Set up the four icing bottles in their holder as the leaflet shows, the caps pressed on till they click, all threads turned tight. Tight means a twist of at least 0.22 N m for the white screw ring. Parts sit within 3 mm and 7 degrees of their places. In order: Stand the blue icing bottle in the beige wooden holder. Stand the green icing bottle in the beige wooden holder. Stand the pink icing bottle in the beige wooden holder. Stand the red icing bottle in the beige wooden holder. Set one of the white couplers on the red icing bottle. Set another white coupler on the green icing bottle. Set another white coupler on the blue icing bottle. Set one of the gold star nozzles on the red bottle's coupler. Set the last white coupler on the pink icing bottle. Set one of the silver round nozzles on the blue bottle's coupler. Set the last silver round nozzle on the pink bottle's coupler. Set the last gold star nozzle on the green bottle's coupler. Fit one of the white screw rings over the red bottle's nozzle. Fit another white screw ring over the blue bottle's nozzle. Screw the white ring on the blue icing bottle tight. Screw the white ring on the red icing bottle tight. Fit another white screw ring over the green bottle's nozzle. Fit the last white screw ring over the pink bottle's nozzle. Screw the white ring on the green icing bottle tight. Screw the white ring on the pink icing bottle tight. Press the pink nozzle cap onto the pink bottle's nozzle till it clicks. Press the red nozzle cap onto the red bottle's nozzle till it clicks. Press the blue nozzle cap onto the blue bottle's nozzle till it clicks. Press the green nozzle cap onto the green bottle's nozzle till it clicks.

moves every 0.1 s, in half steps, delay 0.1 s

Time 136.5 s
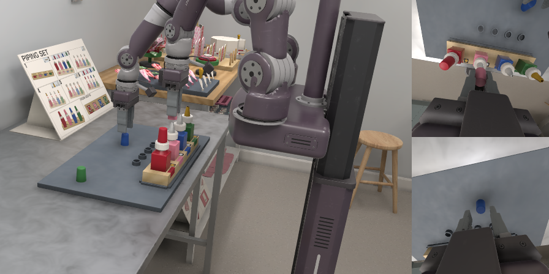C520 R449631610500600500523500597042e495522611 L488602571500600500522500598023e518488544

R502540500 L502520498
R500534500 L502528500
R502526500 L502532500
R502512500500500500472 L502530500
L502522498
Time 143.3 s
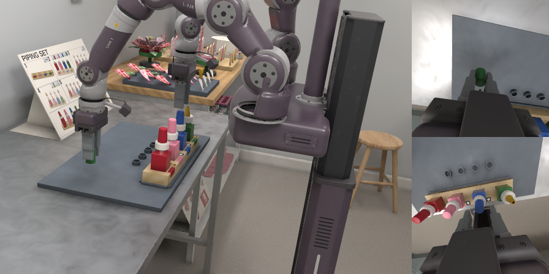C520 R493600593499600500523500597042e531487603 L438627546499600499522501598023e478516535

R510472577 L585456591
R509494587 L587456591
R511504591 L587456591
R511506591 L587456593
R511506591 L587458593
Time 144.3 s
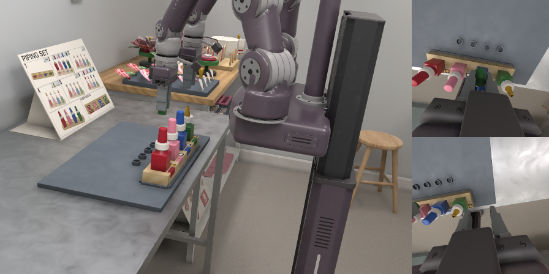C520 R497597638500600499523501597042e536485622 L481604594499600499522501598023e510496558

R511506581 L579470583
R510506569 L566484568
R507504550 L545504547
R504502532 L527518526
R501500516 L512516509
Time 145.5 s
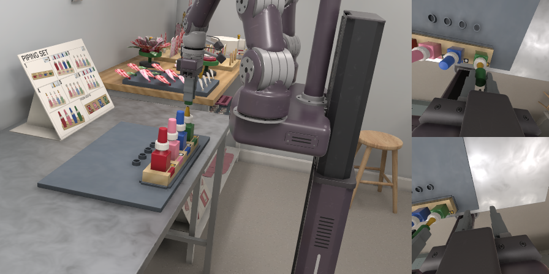C520 R499599658500600500523500597042e535488633 L498602613500600500522500598023e520498567

hold
hold
hold
L502504498
L502510498
L502520496
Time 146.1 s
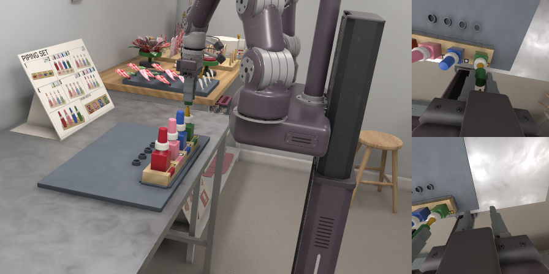C520 R499599657500600500523500597042e535488633 L498603613500600500522500598023e520498568

L502528496
L500530498
L500528498
L502522498
L502514496
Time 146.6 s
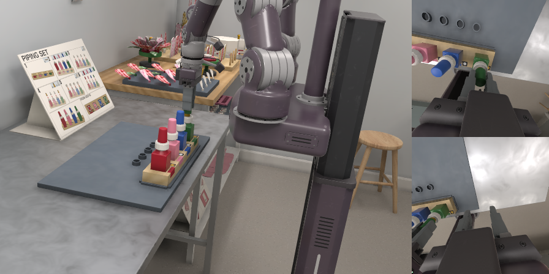C520 R499599657500600500523500597042e535488633 L498610613500600500522500598023e519502571

L502512496
L502512498
L502516498
L502518498
hold
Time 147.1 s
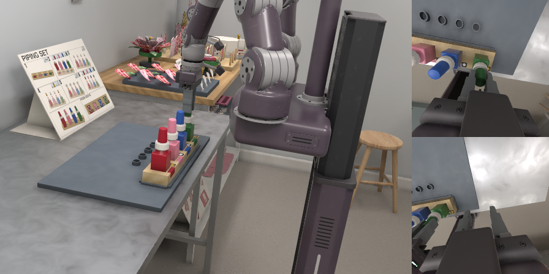C520 R499599657500600500523500597042e535487633 L498612613500600500522500598023e518503572

L500518498
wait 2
L502510496
L502502496498500500519
L502500498
L500498498
L502494496
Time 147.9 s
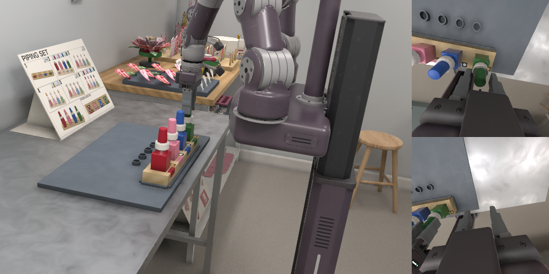C520 R499599658500600500523500597042e535488633 L498612613500600499522501598042e518503572

L502490496
L502480496
L504466496
L517444489
L529428482
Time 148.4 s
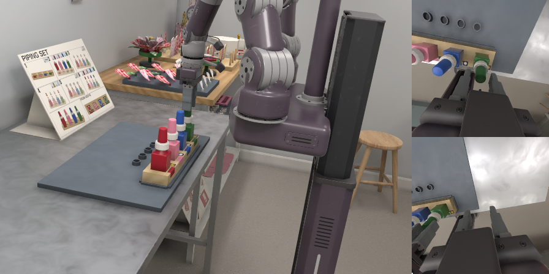C520 R499599657500600500523500597042e535487633 L498608612500600499522501598042e519501570

L540428474
L540440472
L533454478
L523470483
L513484491
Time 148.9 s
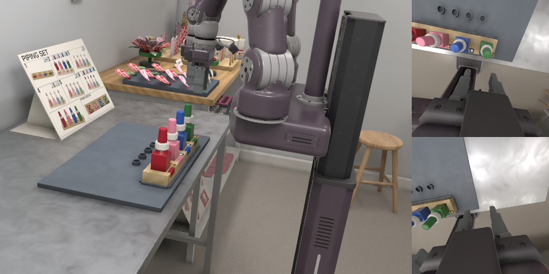C520 R499599657500600500523500597042e535488633 L507592607499600500522500598042e527490559

hold
hold
hold
hold
hold
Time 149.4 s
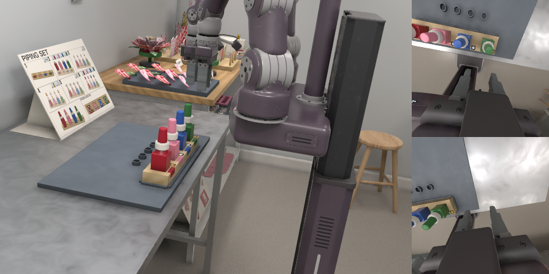C520 R499599657500600500523500597042e535488633 L508590606500600499522501598042e528489558

hold
hold
hold
hold
hold
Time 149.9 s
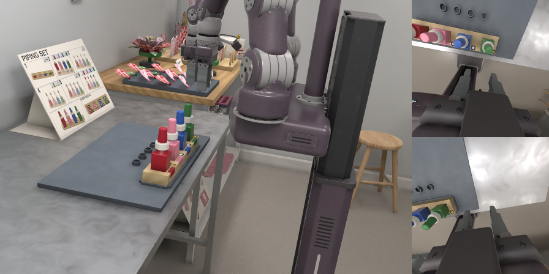C520 R499599657500600500523500597042e535488633 L508590606500600499522501598042e528489558

done
